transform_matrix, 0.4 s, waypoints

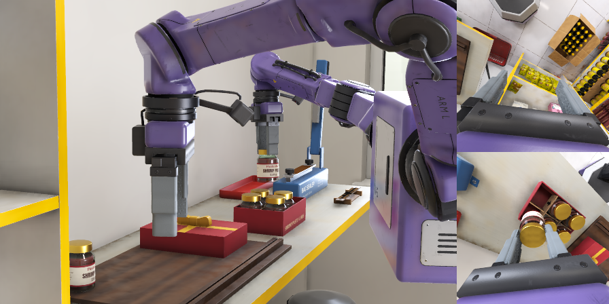R 320 -775 1021, -4 9 -100, -45 89 10, 46. L 426 252 1076, 0 0 -100, 0 100 0, 94. Base. Camera 294 1179 1290, 6 -99 -14, -100 -7 1
right matrix: -0.893 -0.447 -0.042 0.320 -0.449 0.889 0.089 -0.775 -0.003 0.098 -0.995 1.021; gripper: 0.046
left matrix: -1.000 0.000 0.000 0.426 0.000 1.000 0.000 0.252 0.000 0.000 -1.000 1.076; gripper: 0.094
base: 0.000 0.000 0.000

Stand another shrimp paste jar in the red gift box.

right matrix: -0.894 -0.446 -0.050 0.321 -0.449 0.888 0.098 -0.776 0.001 0.110 -0.994 0.976; gripper: 0.036
